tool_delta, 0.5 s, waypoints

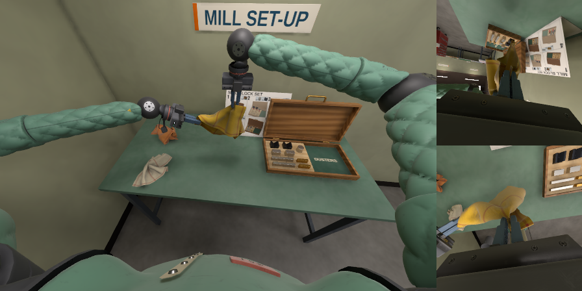R 70 335 542, -1 100 -1, 100 0 -5, 8. L -95 425 543, 88 45 16, -16 -4 99, 2. Base. Head 3 47. Camera 1586, 0 74 67, 100 0 0

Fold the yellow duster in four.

R496516508500501495497 L469491484515533506498 B500500500 E501499
